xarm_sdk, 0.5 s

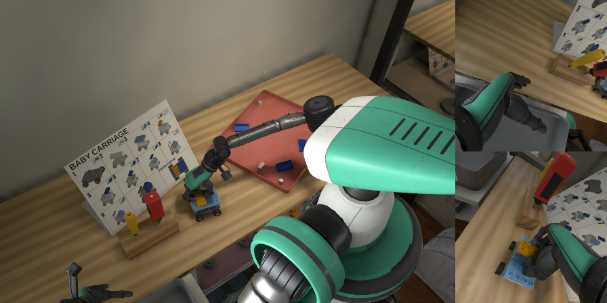R 481 81 71, -14 3 -99, 44 90 -3, 16, tips 16 25 107, 17 67 108, 6 46 62, -10 43 56, -22 42 50. L 382 479 150, -20 -74 -64, -77 -29 57, 96, tips 15 12 123, 21 -106 124, 4 -106 125, -13 -107 122, -28 -104 102. Base. Camera -112 535 1225, 45 -45 -77, -71 -70 0
right.set_servo_cartesian([480.6, 80.9, 71.2, -178.0, -8.1, 153.6])
right.set_gripper_position(145)
right.move_thumb(16.4, 24.7, 107.3)
right.move_index(17.3, 66.6, 107.6)
right.move_middle(6.3, 45.6, 62.5)
right.move_ring(-10.0, 43.3, 55.6)
right.move_little(-21.9, 41.7, 50.4)
left.set_servo_cartesian([382.4, 479.2, 150.4, 138.1, -30.8, -44.8])
left.set_gripper_position(850)
left.move_thumb(15.1, 12.0, 123.1)
left.move_index(21.1, -105.7, 124.2)
left.move_middle(4.0, -106.2, 125.3)
left.move_ring(-12.5, -106.9, 121.5)
left.move_little(-28.1, -104.4, 102.2)
base.move(0.0, 0.0, 0.0)

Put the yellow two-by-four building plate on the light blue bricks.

right.set_servo_cartesian([480.5, 81.0, 66.0, -178.0, -8.1, 153.6])
right.set_gripper_position(12)
right.move_thumb(16.4, 34.7, 102.3)
right.move_index(19.5, 55.9, 102.9)
right.move_middle(6.3, 45.6, 62.4)
right.move_ring(-10.3, 42.7, 55.7)
right.move_little(-21.4, 41.2, 50.8)
left.set_servo_cartesian([382.3, 479.2, 150.5, 138.1, -30.8, -44.8])
left.move_thumb(15.0, 12.0, 123.1)
left.move_index(21.1, -105.6, 124.2)
